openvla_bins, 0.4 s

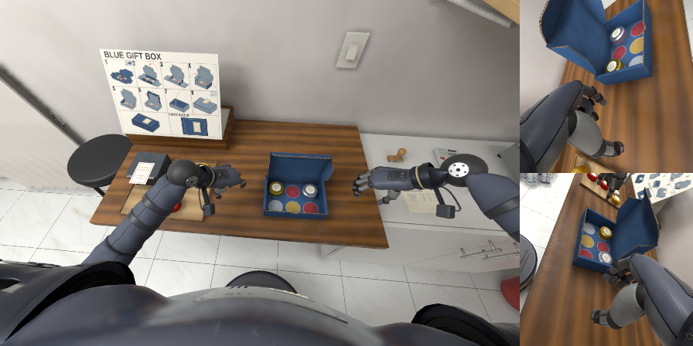R 337 76 604, 0 54 84, -91 -35 22, 52, tips 15 13 125, 21 80 126, 4 81 126, -13 81 122, -28 83 109. L -98 62 668, -7 45 89, -88 39 -28, 46, tips 15 -5 125, 15 -89 125, 6 -43 74, -10 -40 66, -21 -40 59. Base. Head 7 57. Camera 1545, 0 -54 -84

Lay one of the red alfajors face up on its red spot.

128 128 128 128 128 128 139 128 128 128 128 128 128 128 128 128 128 128 128 128 128 128 40 121 130 74 178 111 123 128 128 128 128 128 128 128 128 128 128 128 128 128 128 128 128 128 128 128 128
